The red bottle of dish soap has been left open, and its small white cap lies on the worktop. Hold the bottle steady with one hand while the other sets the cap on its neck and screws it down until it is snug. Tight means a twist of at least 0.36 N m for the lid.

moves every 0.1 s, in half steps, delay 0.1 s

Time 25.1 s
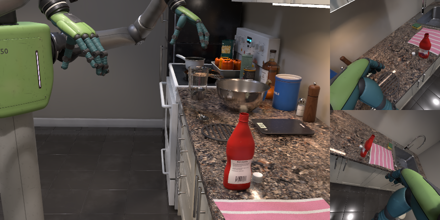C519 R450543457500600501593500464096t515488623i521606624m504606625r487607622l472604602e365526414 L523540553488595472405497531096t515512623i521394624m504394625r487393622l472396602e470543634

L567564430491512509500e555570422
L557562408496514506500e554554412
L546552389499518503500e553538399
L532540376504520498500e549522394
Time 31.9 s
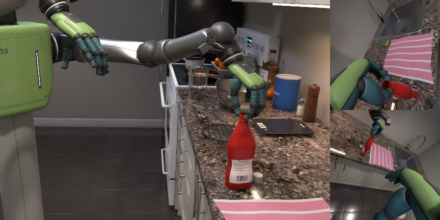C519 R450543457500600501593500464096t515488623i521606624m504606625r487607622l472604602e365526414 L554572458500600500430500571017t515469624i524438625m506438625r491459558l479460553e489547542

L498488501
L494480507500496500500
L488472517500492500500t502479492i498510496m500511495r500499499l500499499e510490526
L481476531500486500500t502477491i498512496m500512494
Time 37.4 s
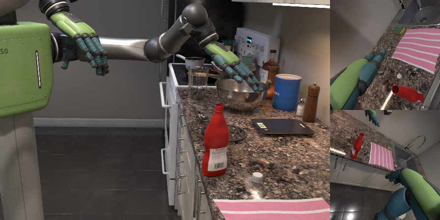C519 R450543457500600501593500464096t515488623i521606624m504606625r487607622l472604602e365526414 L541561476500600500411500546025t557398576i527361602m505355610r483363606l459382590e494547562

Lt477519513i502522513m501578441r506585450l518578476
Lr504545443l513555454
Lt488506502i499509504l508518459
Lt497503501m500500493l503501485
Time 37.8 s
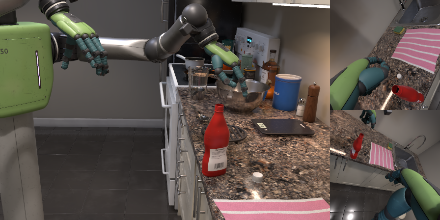C519 R450543457500600501593500464096t515488623i521606624m504606625r487607622l472604602e365526414 L541561476500600500411500546000t536418594i529387619m506460571r490463572l476462573e494547562

Lt500502500r500499494l501499495
R507504501503502497500t500505501i500495501m500495500r500495500l500497502 L508502503499502498500l501499497
R521514502507504492500 L522502510499506498500t500502500
R538526502513508485500i500495501m500495500r500495500l500497502 L541506517497512499500l500500499
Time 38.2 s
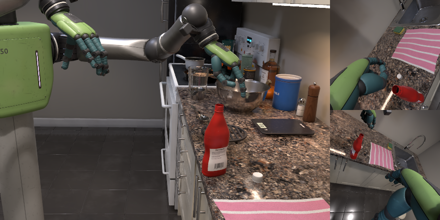C519 R450544457501600501593500463096t515489623i521604625m504605625r487605622l472604603e365527414 L542561476500600500412500547000t533421594i528390621m506460564r490463560l478462556e495547562

R553536505520512480500t500503501i500499500m500499500r500496500l500497502 L556512523497518497500
R560540506522512477500t500509502i500495501m500498500 L563518527496520495500
R562542505523512474500t500502500i500498500m500498500 L563522528494520496500
R561540503523514474500t500505501i500498501 L560530526494520496500
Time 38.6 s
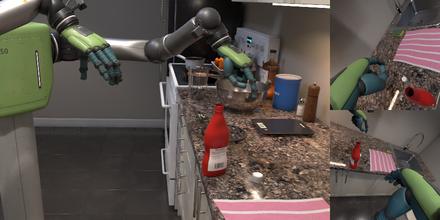C519 R461551458514598514590493456089t515495625i521599626m504601625r488599622l472599605e368535413 L553563481502600497418503557000t533422594i528390621m506460564r490463559l478462555e495548565

R562542505523514474500t500512501i500494501m500496500 L558536522495522494500
R561542508522512475500t500498499i500501499m500499500 L550546519496520495500
R561544508522514475500i500502499 L542554516496520495500
R560544506522514475500 L534562511496520495500
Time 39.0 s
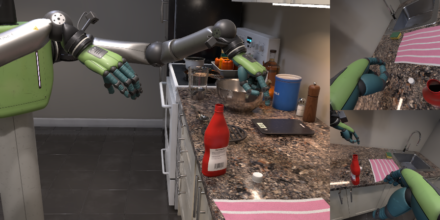C519 R475559460534590528583485446076t515504626i521594627m504597625r488599622l472599605e371548414 L565571485504600493428508569000t533422594i528390621m506460564r490463559l478462555e495552567

R561544508523512474500e516560515 L526566508496520495500
R560544506523514474500 L515570504496520495500
R559544508522514477500t500499500 L504570500494522496500
R560546510522514477500 L498572496494522496500
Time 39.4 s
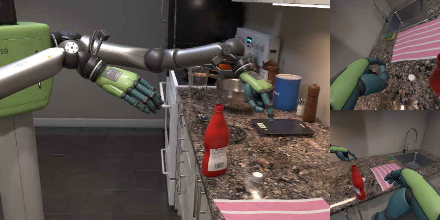C519 R489568462553576538574481435087t515496624i521598625m504598625r488599622l472599605e375561417 L571585487506599489439512579000t533422594i528390621m506460564r490463559l478462555e494559567

R560546510522512475500 L492572493496520495500e494532507
R560548510523514474500 L485572491496520495500
R560544510523514474500 L483568492496520495500
R559546513522514475500 L482564490496518495500
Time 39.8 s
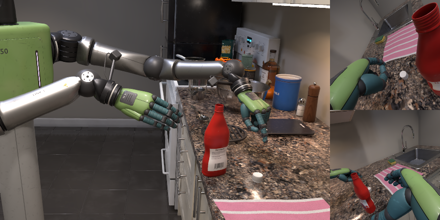C519 R503577465569558544563481425088t515495624i521598626m504598625r488599622l472599605e380578426 L570600486508598484453517587000t533422594i528390621m506460564r490463559l478462555e493566569

R559548515522514475500 L482556490497516497500
R555546515521514478500 L486542493497510499500
R548542513520512480500e521550572 L489530494
R536534512515508484500e520526548 L491520495
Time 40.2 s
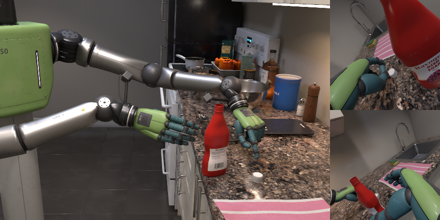C519 R516586468582537544553484416088t515495624i521598626m504598625r488599622l472599605e385594441 L566612484508598481464521591000t533422594i528390621m506460564r490463559l478462555e491573568

R529526511507506490500e517504527
R519518507e515496513
Re506496504
R502502499500500500500 L500500500
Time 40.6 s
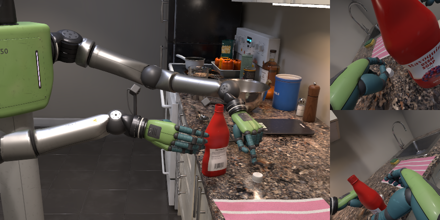C519 R523592471586528543548486413088t515495624i521598626m504598625r488599622l472599605e389596449 L565615483508598481464521591000t533422594i528390621m506460564r490463559l478462555e491574569

hold
hold
L509514496
L517528494
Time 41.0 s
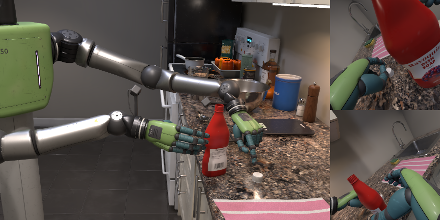C519 R523592471586528543548486413088t515495624i521598626m504598625r488599622l472599605e389596449 L565615483508598481464521591000t533422594i528390621m506460564r490463559l478462555e491574569

L516538493
L511538495
L505530498
L503518501
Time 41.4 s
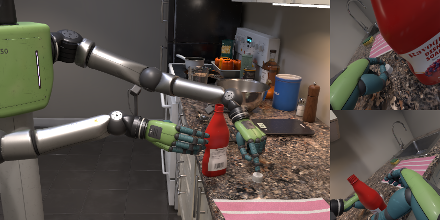C519 R523592471586528543548486413088t515495624i521598626m504598625r488599622l472599605e389596449 L568622482508598481464521591000t533422594i528390621m506460564r490463559l478462555e490575561

L502508505
L500506509
L501504522i500502501
L500504535i500503502
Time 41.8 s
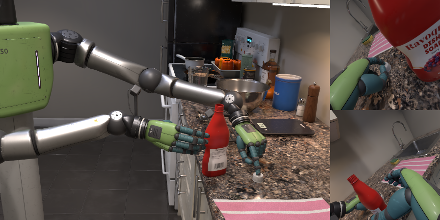C519 R523592471586528543548486413088t515495624i521598626m504598625r488599622l472599605e389596449 L569624482508598480464521591000t533422594i529388620m506460564r490463559l478462555e489576561

L499504551i500504502
L499504560i500505502
L497504567i500506502
R500500500 L497506567
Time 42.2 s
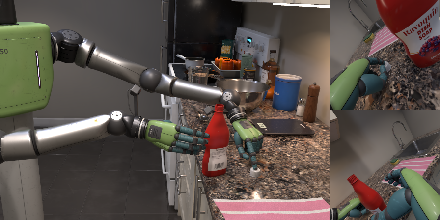C519 R523592470586528543548486413088t515495624i521598626m504598625r488599622l472599605e389596449 L569624492508598480464522591000t533422594i529388621m506460564r490463559l478462555e489578571

L497506567e496498559
L498506563i499506502
L499506551
L498504534
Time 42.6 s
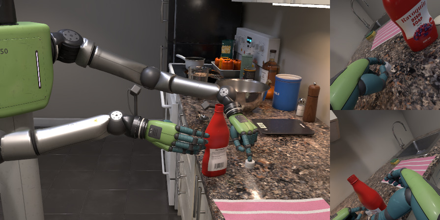C519 R523592470586528543548486413088t515495624i521598626m504598625r488599622l472599605e389596449 L568624506508598480464522591000t533422594i530388621m506460564r490463559l478462555e488579584

L498498519
L499490507i498506502
L500478496506494504500
L502466486510486507500i499502500
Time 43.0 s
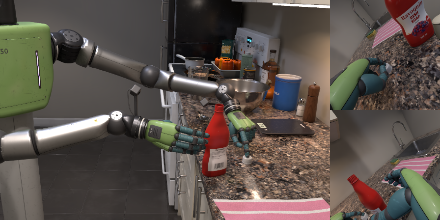C519 R523592471586528543548486413088t515495624i521598626m504598625r488599622l472599605e389596449 L568623510508598480464521591000t533422594i529393622m506460564r490463559l478462555e488578588

L506458469515478509500i501497499
L509458452518474510500i501495499
L511466447517474508500i501496499
L509478452514478507500
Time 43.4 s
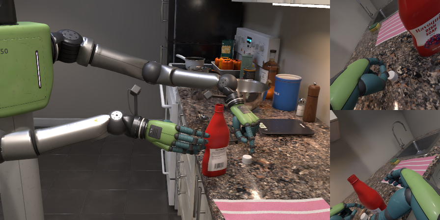C519 R523592471586528543548486413088t515495624i521598626m504598625r488599622l472599605e389596449 L569615504504600491450510586000t533422594i528392622m506460564r490463559l478462555e491572582

L507486462511482506500
L505492472508488503500
L504496485503494501500
hold
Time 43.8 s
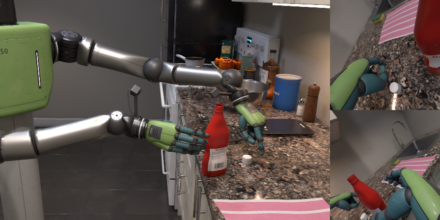C519 R523592470586528543548486413088t515495624i521598626m504598625r488599622l472599605e389596449 L571612496500600500438500579000t533422594i529390621m506460564r490463559l478462555e493568570

L500500500500500500500
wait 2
Lt500506508i499500500m500501504
Lt497527523i498502501m500499524r500499501
Lt490564532i496503503m500474553r500499503l501500501
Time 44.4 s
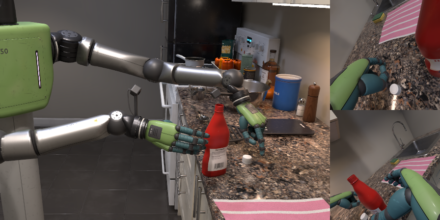C519 R523592470586528543548486413088t515495624i521598626m504598625r488599622l472599605e389596449 L571612495500600500438500578000t533423596i529390621m506461565r490463559l478462555e493568569

Lt487574522i496506504m500441555r500498506l501500502
Lt486560506i497503502m501442534l501499504
Lt490535495m501462508
Lm501481500
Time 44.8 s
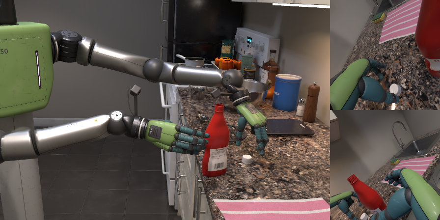C519 R523592470586528543548486413088t515495624i521598626m504598625r488599622l472599605e389596449 L571612495500600500438500578078t521497627i524395625m506413626r490461564l479462557e493568569

Lm500490500r500499501
Lr500499501l500499501
hold
hold
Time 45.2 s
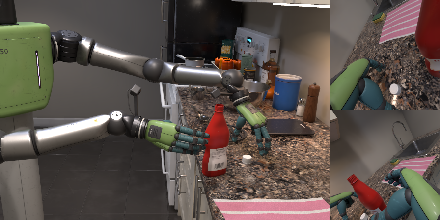C519 R523592470586528543548486413088t515495624i521598626m504598625r488599622l472599605e389596449 L571612495500600500438500578096t515512623i524395624m506394626r490460566l479461559e493568569

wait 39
R519506507t500503500i500498500m500497500r500498500e517486508 L501508502t500491502i500503501m500503500
R540512515t500506500i500495500m500495500r500495500l501498501e535472519 L502518504t500486502i500508501m500508500
R556516523m500495500e547462531 L502526505t500484502i500512501m500511500
R560518526t500505500i500496500m500495500r500495500l500497501e552458542 L502526504t500488500i500511500m500511500
